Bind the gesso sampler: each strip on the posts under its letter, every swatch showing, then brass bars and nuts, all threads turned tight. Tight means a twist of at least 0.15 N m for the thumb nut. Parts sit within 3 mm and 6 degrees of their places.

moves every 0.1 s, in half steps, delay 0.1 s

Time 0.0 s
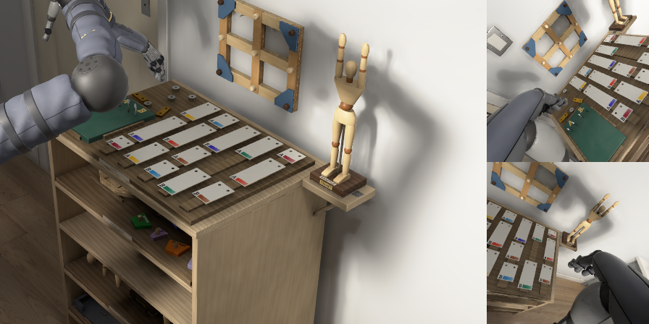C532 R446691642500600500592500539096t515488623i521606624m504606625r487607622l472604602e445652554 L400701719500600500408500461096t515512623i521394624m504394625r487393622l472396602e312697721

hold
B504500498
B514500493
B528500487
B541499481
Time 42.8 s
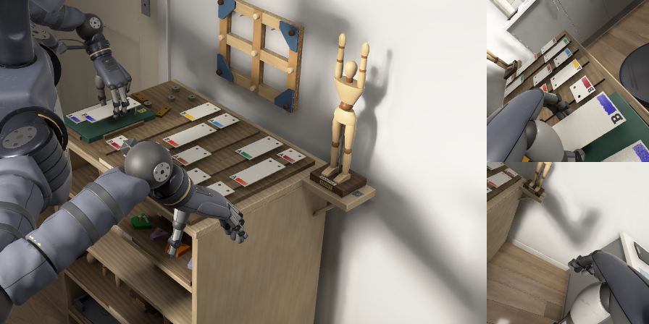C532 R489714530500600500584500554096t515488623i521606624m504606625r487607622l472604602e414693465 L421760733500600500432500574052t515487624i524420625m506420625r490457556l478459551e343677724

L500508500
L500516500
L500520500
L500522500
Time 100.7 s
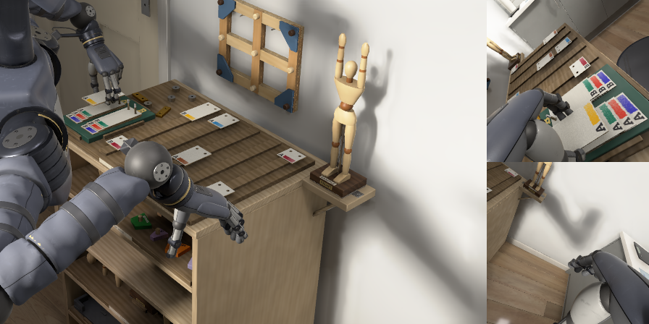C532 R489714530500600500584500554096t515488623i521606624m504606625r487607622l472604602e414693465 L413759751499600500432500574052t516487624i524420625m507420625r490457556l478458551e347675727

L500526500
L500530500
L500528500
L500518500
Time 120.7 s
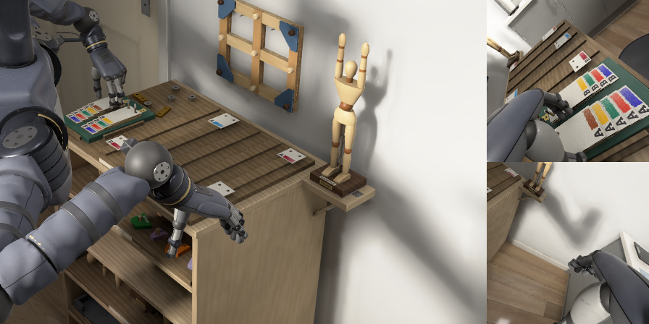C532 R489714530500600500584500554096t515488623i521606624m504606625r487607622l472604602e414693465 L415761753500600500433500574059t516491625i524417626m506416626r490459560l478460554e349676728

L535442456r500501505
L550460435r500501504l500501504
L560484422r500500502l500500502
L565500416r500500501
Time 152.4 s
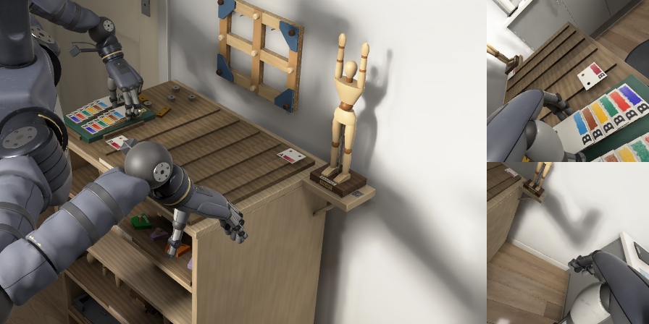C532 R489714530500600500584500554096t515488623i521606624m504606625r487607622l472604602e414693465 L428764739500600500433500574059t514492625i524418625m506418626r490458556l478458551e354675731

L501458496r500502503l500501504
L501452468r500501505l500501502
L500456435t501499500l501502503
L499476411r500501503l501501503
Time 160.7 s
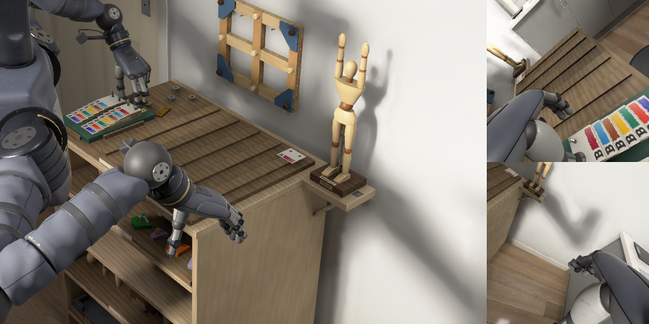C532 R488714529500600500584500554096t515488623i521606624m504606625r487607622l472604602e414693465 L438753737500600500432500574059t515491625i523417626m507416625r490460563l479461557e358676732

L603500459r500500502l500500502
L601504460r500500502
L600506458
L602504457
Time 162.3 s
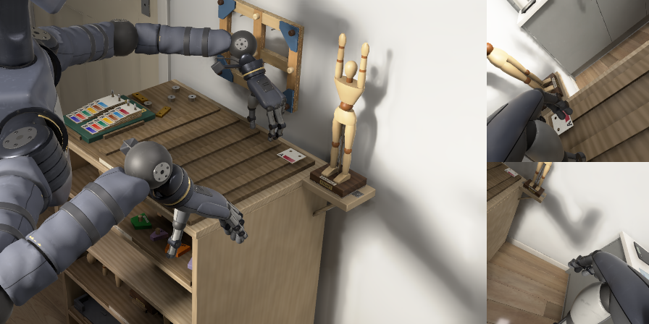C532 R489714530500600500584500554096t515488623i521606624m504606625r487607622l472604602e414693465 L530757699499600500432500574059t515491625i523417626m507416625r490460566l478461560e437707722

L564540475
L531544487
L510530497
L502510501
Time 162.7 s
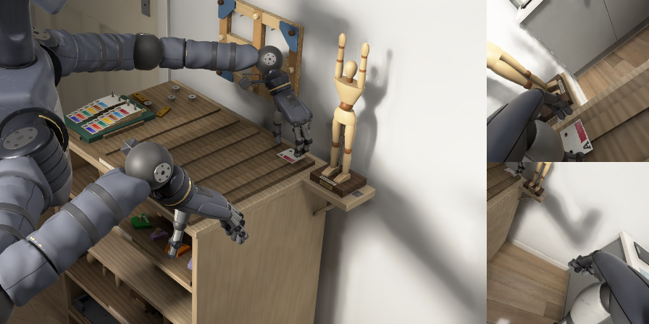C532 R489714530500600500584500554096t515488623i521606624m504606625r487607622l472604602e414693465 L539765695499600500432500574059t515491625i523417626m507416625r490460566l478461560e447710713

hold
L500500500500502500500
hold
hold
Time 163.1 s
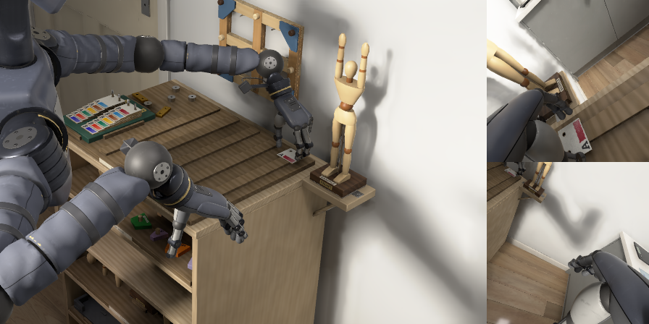C532 R489714530500600500584500554096t515488623i521606624m504606625r487607622l472604602e414693465 L539765695500600500433500574059t515491625i523417626m507416625r490460566l478461560e447710713

L501510502i500498500m500499500
L501522504500502500500
L501524504i500499500
L500520500
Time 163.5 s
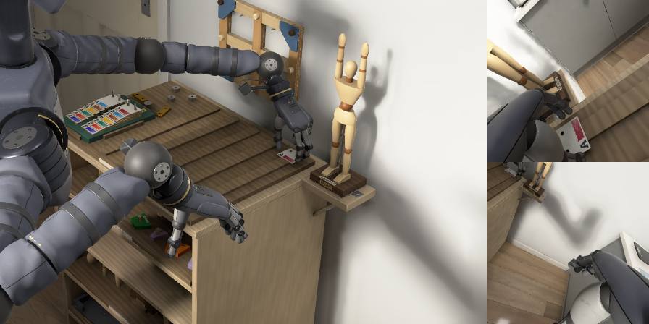C532 R489714530500600500584500554096t515488623i521606624m504606625r487607622l472604602e414693465 L539768696500600500434500575060t515491625i523415626m507416625r490460566l478461560e448712711

L500516500
L500510500
hold
hold
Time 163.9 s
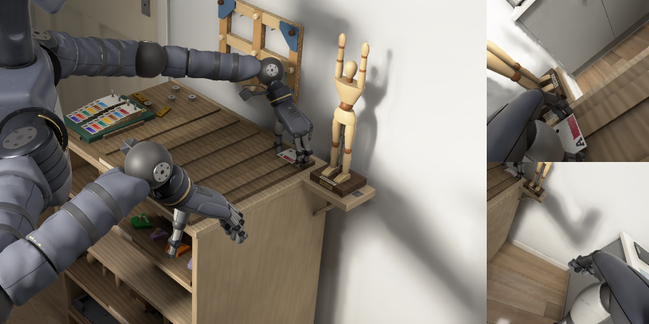C532 R489714530500600500584500554096t515488623i521606624m504606625r487607622l472604602e414693465 L539771696500600500434500575060t515491625i524415626m507416625r490460566l478461560e448713710

Lt500496500i500503500m499504500
Li500504500m500505500
Lt500495500i500504500
Lt500496500i500505500m500505500
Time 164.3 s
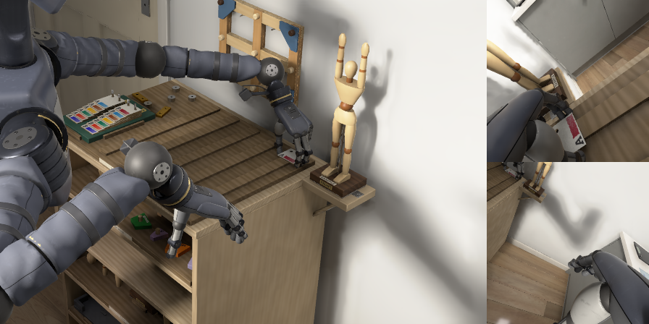C532 R489714529500600500584500554096t515488623i521606624m504606625r487607622l472604602e414693465 L539771696500600500434500575055t515488625i524418626m507419625r490460566l478461560e448713710

Lt500501500i500505500m500505500
Lt500498500i500501500m500501500
Lt501492499i500502499m500502499r500500499l501500499
Lt501486498i500504499m500504499r500500497l501500497
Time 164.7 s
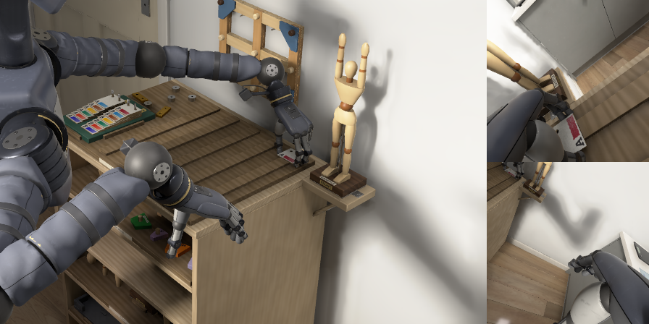C532 R489714529500600500584500554096t515488623i521606624m504606625r487607622l472604602e414693465 L539771696500600500434500575054t515488625i524420625m507420625r490460565l479461560e448713710

Lt501486498i499505499m499506499
Lt501487499i499507500m499508499r500500497l501500497
Li499508500r500500497l501500497
Lm500508499
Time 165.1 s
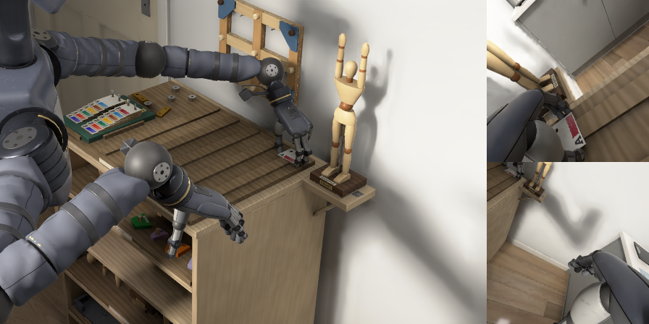C532 R489714529500600500584500554096t515488623i521606624m504606625r487607622l472604602e414693465 L539771696500600500434500575052t515486624i523420625m506420625r490460561l480461556e448713710

Lr500500497l500500498
hold
L499496502t500487498r500499497l500500498
L499486502
L500468500e497480511
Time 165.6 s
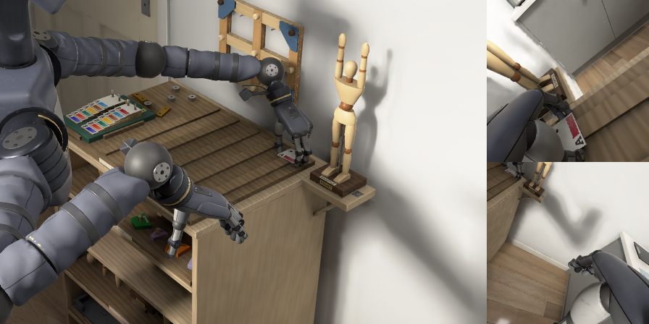C532 R489714530500600500584500554096t515488623i521606624m504606625r487607622l472604602e414693465 L539770696500600500434500575052t515487624i523420626m506421625r491460558l479461553e448712711

L496452501t501488499i500507499m500507499r499499499l500499499
L478438511t501492499i500506499m500506499
L458432519t499503501i501502500m500501501r500500509l500500507
L465458516t499502502i501502501m500502502r500501509
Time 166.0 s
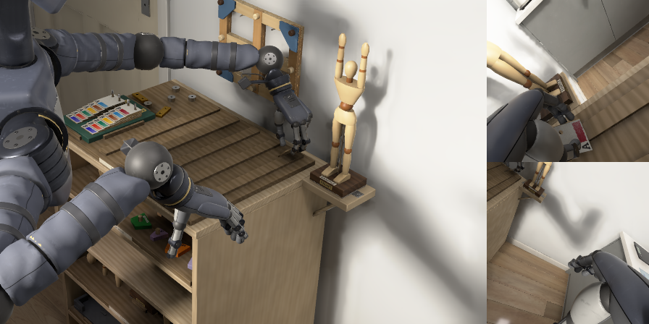C532 R489714529500600500584500554096t515488623i521606624m504606625r487607622l472604602e414693465 L535757698500600500434500575026t516471623i523431625m506431624r490459559l479460554e442707718

L485488506t499501502i501502501m500502502
Li500504500m500504500l500500502
Lt500495500i500505500m500506500
Lt500495500i500505500m500506500
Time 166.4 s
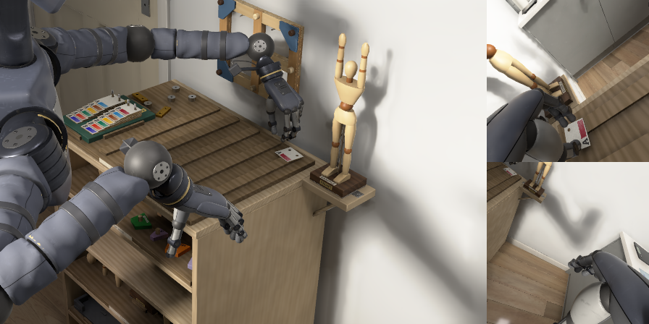C532 R489714530500600500584500554096t515488623i521606624m504606625r487607622l472604602e414693465 L533756699500600500434500575024t515473625i524433625m506433625r490460566l479461559e441706720

Lt500495500i500505500m500505500
Lt500495500i500505500m500506500
Lt500495500i500505500m500506500
Lt500495500i500505500m500506500
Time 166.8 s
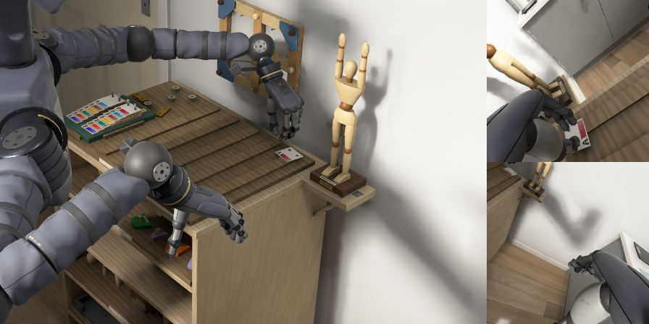C532 R489714530500600500584500554096t515488623i521606624m504606625r487607622l472604602e414693465 L533756699500600500434500575011t515466625i524440626m506441626r490460566l478461560e441706720

Lt500495500i500506500m500506500
Lt500495500i500506500m500506500
Lt500506500i500494500m500492500
L502504499t500516500i500486500m500482500
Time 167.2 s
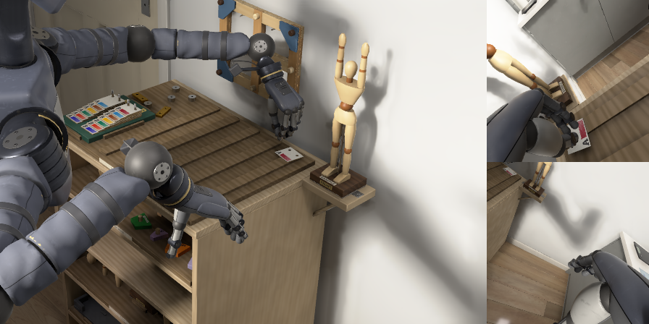C532 R489714530500600500584500554096t515488623i521606624m504606625r487607622l472604602e414693465 L533756699500600500434500575001t515462625i524445626m506446626r490460566l478461560e441706720

L504506499t500524500i500481500m500479500
L504508499t500526500i499478500m500478500
L504510499i500481499m500482499
L506514498
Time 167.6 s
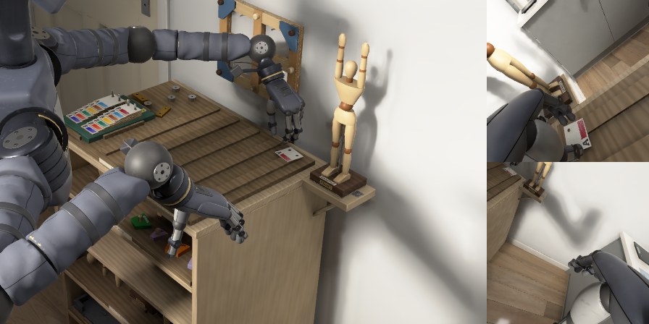C532 R489714530500600500584500554096t515488623i521606624m504606625r487607622l472604602e414693465 L533757699500600500434500575051t515488625i524422626m506421626r490460566l478461560e442707719

L508516498500502500500
L508516498i500498500
L508518498
L510516497
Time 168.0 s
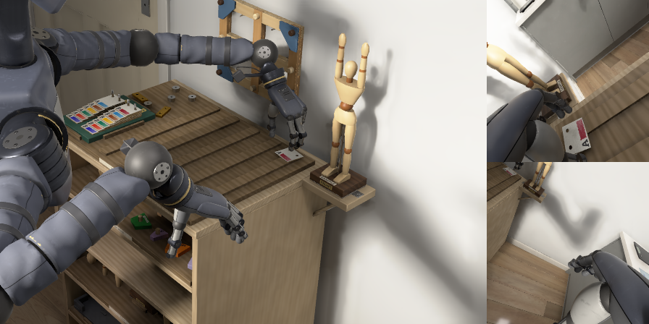C532 R489714530500600500584500554096t515488623i521606624m504606625r487607622l472604602e414693465 L535760698500600500434500576065t515493625i524413625m506413625r490460566l478461560e444709716

L508514500
L506512498499500498500
L506510498
L504508499
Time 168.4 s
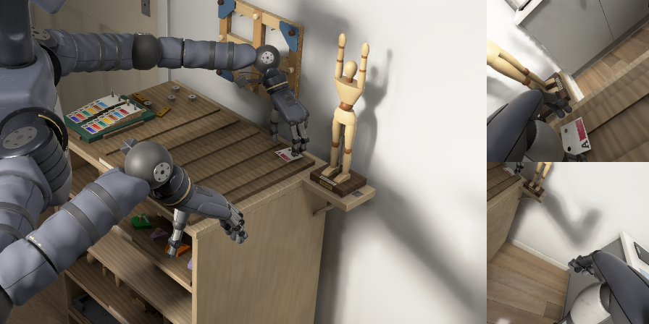C532 R489714530500600500584500554096t515488623i521606624m504606625r487607622l472604602e414693465 L537764698500600500434500576066t515494625i524413625m506413625r490460566l478461560e445710715

L504506499
hold
L500500500
hold
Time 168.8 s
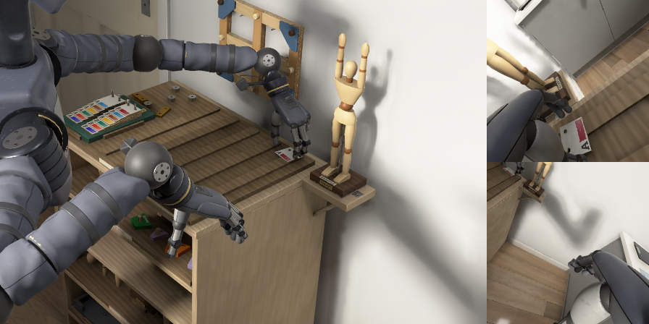C532 R489714530500600500584500554096t515488623i521606624m504606625r487607622l472604602e414693465 L537765698500600500434500576066t515494625i524413625m506413625r490460566l478461560e446710714

hold
L500512500
L500522500500502500500
L500524500
L500520500
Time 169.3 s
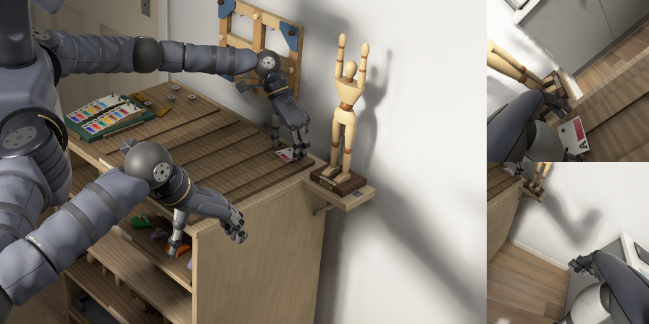C532 R489714530500600500584500554096t515488623i521606624m504606625r487607622l472604602e414693465 L537768698500600500435501576066t515494625i524413625m506413625r490460566l478461560e446712713

L500514500
L501508502
L501504502
hold
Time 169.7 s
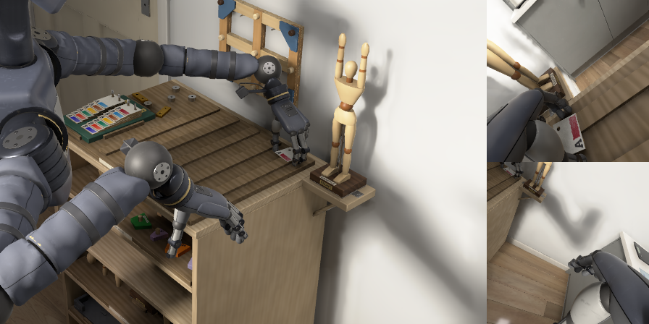C532 R489714530500600500584500554096t515488623i521606624m504606625r487607622l472604602e414693465 L537770698500600500435500576066t515494625i524413625m506413625r490460566l478461560e447713712

hold
Lt500498499i500505500m500504500
Lt500497499i500506500m500505500
Lt500496499i500506500m500505500
Lt500494500i500506500m500505500
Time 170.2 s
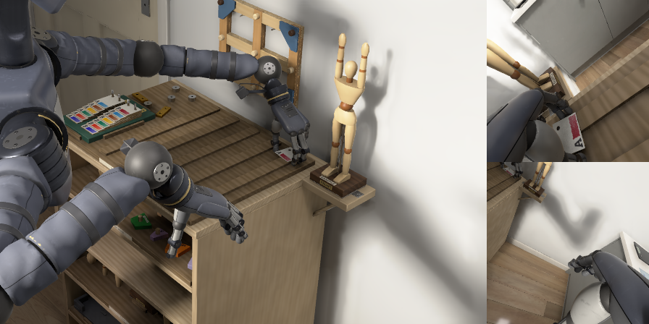C532 R489714530500600500584500554096t515488623i521606624m504606625r487607622l472604602e414693465 L538771698500600500435500576059t515491624i524418625m506417625r490460566l478461560e447713712

Lt500495500i500505500m500505500
Lt500499500i500505500m500499500
Lt500495500i499501500m500501500
Lt500490500i499502500m500503500r500500498l501500498
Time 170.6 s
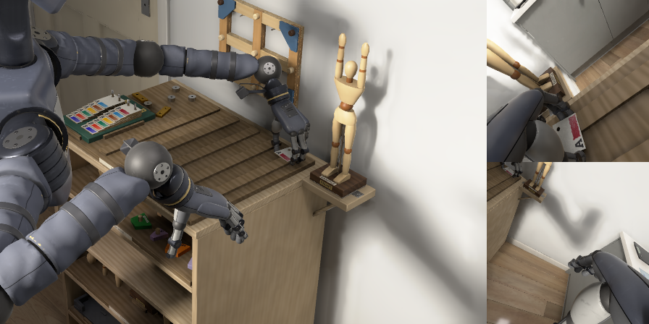C532 R489714530500600500584500554096t515488623i521606624m504606625r487607622l472604602e414693465 L538771698500600500435500576054t515490624i524422625m506419625r490460566l478461560e447713712

Lt501485499i499505500m500506499r500500497
Lm500506499r500500497l501500497
Lt501486499i500508499m500508499r500500497
Lr500500497l501500498
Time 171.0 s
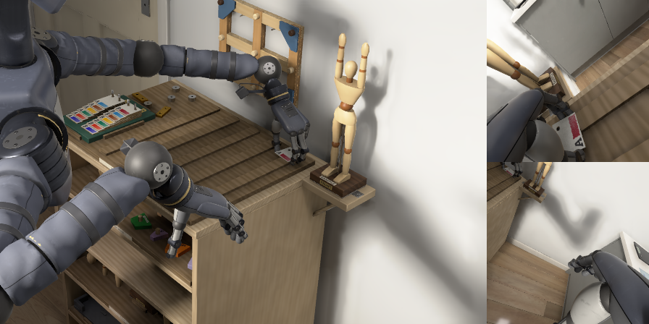C532 R489714530500600500584500554096t515488623i521606624m504606625r487607622l472604602e414693465 L538771698500600500435501576052t515487624i524421626m507419625r490460562l479461556e447713712

Lr500500497l500500498
hold
Lr500499497l500500498
hold
L498494501r500499498l500499498
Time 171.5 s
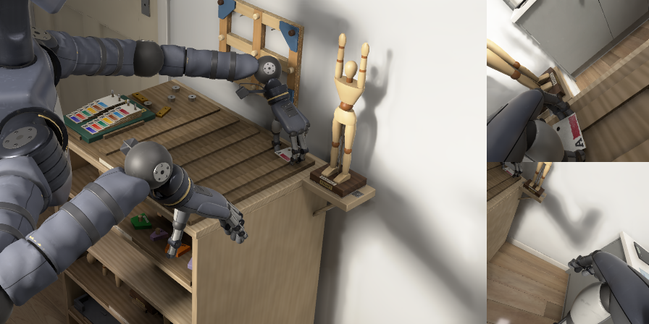C532 R489714530500600500584500554096t515488623i521606624m504606625r487607622l472604602e414693465 L538770698500600500435500576052t515488625i524422625m507420626r490460558l479461553e447713712

L498484501
L498466501
L494450502r499499499l500499499
L472436512e470470540
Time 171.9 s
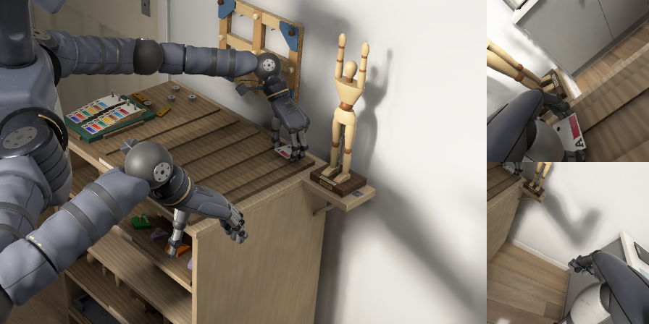C532 R489714530500600500584500554096t515488623i521606624m504606625r487607622l472604602e414693465 L537764698500600500435500576052t515488625i524422625m507420626r490459557l478459552e445710714

L447432524500498500500
L421450538r500498499l500499499
L407474544501498502500
L399492546
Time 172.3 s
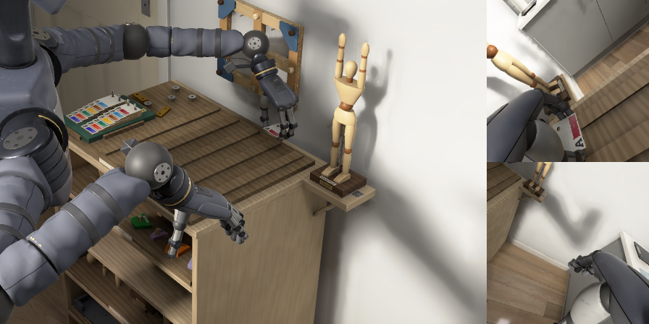C532 R489714530500600500584500554096t515488623i521606624m504606625r487607622l472604602e414693465 L524754704501600500434500575052t515488625i524422625m507420626r490457556l478458551e429706728

L399498546498498501500
L399502546498496501500
L400500548
L401500548500496500500e401466525
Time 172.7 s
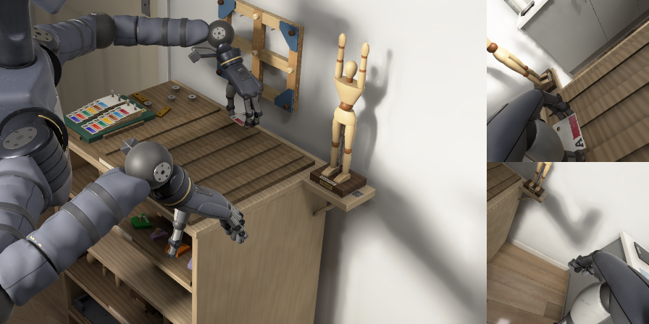C532 R489714530500600500584500554096t515488623i521606624m504606625r487607622l472604602e414693465 L502753714500600500432500574052t515488625i524422625m507420626r490457556l478458551e407703737

L401500546
L399502546499496502500
L399502546499496502500
L401500546500496500500
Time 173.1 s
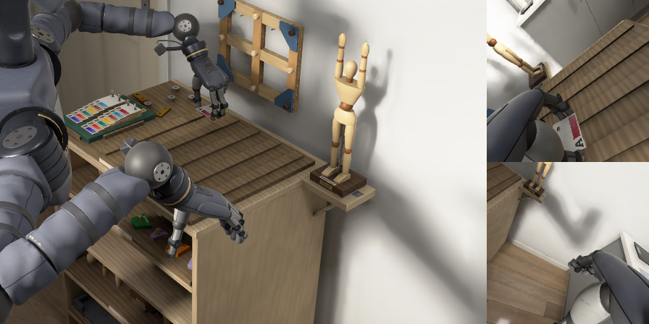C532 R489714530500600500584500554096t515488623i521606624m504606625r487607622l472604602e414693465 L480753725500600500430500572052t515488625i524422625m507420626r490457556l478458551e385694739

L401500546500496500500
L399500546
L400500548499498502500
L401500546499496502500e435454477
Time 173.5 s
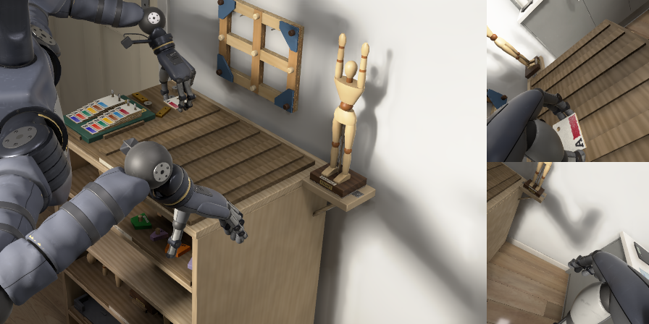C532 R489714530500600500584500554096t515488623i521606624m504606625r487607622l472604602e414693465 L455753736500600500428500570052t515488625i524422625m507420626r490457556l478458551e368681737

L401500546500496500500
L401500546500498500500
L400502548500498500500
L401504546
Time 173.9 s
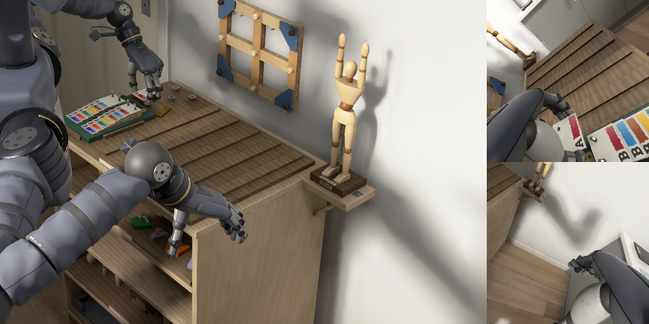C532 R489714530500600500584500554096t515488623i521606624m504606625r487607622l472604602e414693465 L436753745500600500427500568052t515488625i524422625m507420626r490457556l478458551e356673731

L407506544501498502500
L429514534
L452520522
L476516511
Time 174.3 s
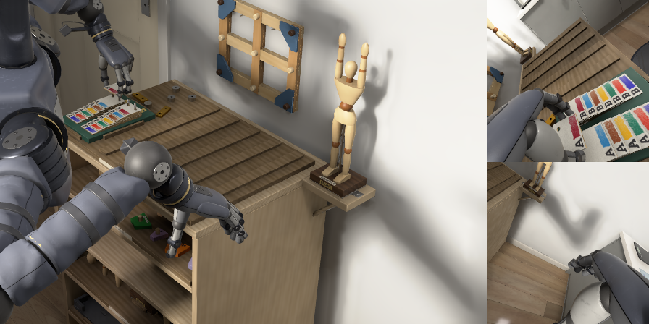C532 R489714530500600500584500554096t515488623i521606624m504606625r487607622l472604602e414693465 L418755753500600500426500567052t515488625i524422625m507420626r490457556l478458551e350671728

hold
hold
hold
hold
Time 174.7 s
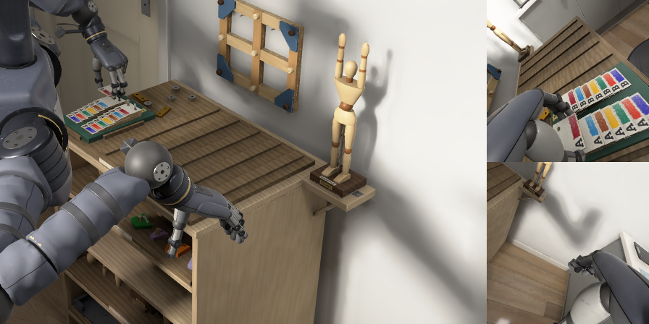C532 R489714530500600500584500554096t515488623i521606624m504606625r487607622l472604602e414693465 L416757754500600500426500567052t515488625i524422625m507420626r490457556l478458551e350671728

L502504499
L502508499
L502508499
L500504500
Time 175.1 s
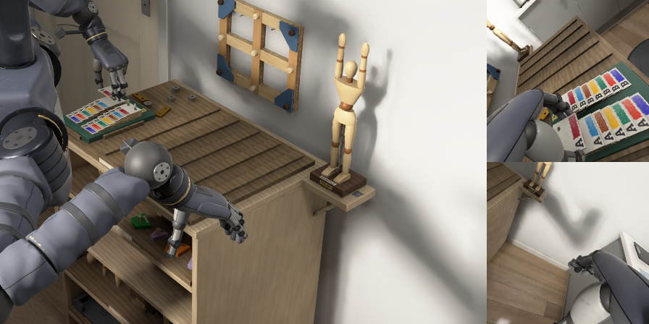C532 R489714530500600500584500554096t515488623i521606624m504606625r487607622l472604602e414693465 L417758754500600500426500567052t515488625i524422625m507420626r490457556l478458551e351671728

L500504500
L500504500
L500504500
hold
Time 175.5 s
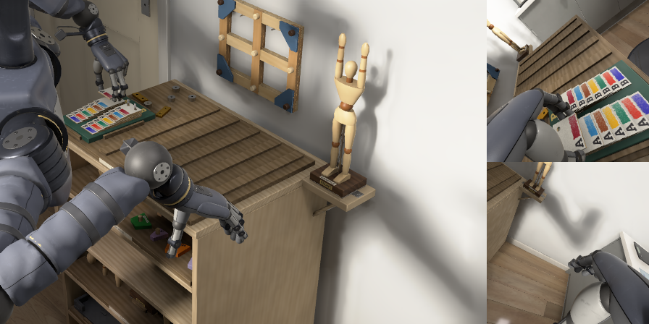C532 R489714530500600500584500554096t515488623i521606624m504606625r487607622l472604602e414693465 L417759754500600500426500567052t515488625i524422625m507420626r490457556l478458551e351671728

L500502500
hold
hold
hold
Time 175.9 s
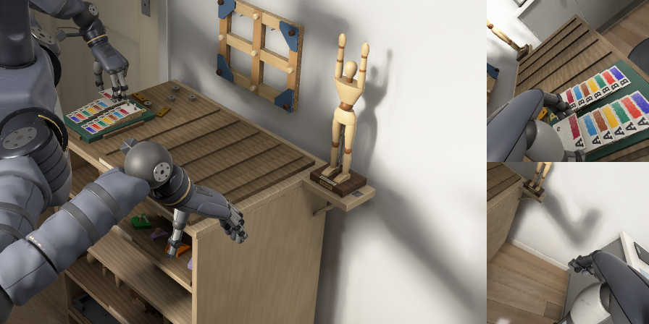C532 R489714530500600500584500554096t515488623i521606624m504606625r487607622l472604602e414693465 L417759754500600500426500567052t515488625i524422625m507420626r490457556l478458551e351672728

L499508498
L499516498
L500520500
L500520500
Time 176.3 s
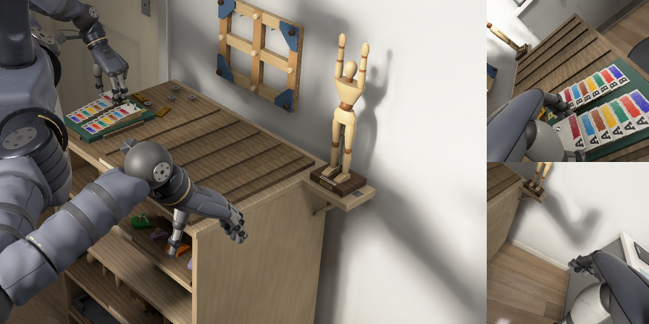C532 R489714530500600500584500554096t515488623i521606624m504606625r487607622l472604602e414693465 L417763754500600500426500567052t515488625i524422625m507420626r490457556l478458551e352672729

L500512500
hold
hold
Lt501489499i499505500m499505499
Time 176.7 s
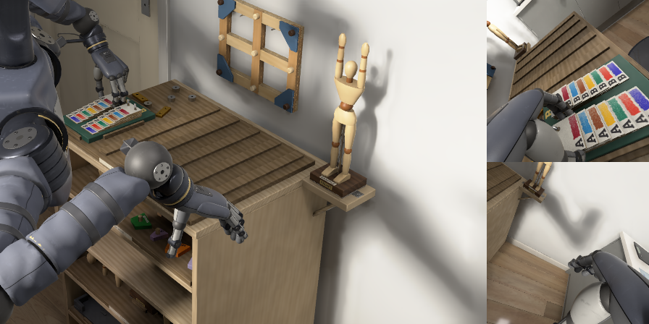C532 R489714530500600500584500554096t515488623i521606624m504606625r487607622l472604602e414693465 L417763754500600500426500567052t515488625i524422625m507420626r490457556l478458551e353673729

L500498500t500496500i500502500m500502500
Lt500501500i500499500m500499500
Lt500502500i500498500m500498500
Lt500503500i500497500m500497500
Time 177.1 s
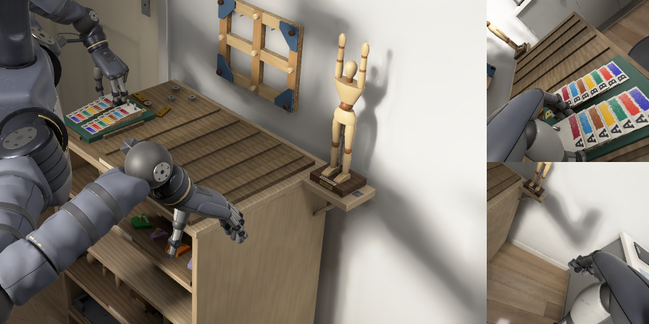C532 R489714530500600500584500554096t515488623i521606624m504606625r487607622l472604602e414693465 L417763754500600500426500567055t515490625i524420626m507419626r490457556l478458551e352673729

Li500497500m500497500
Lt500501500i500497500r500501501l500501501
Lr500502502l501502502
Le493508498
Lr500500502e489516497
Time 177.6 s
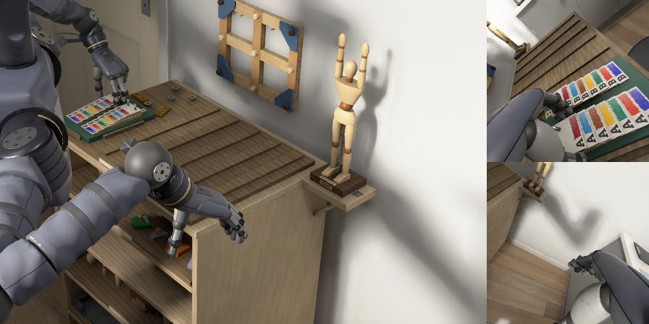C532 R489714530500600500584500554096t515488623i521606624m504606625r487607622l472604602e414693465 L417763754500600500426500567060t515491625i524417626m506417626r490458557l478460552e352674729

Ll500500501e487526498
Le484524494
L500500500m500498500e486526496
Lm500499500e489528497
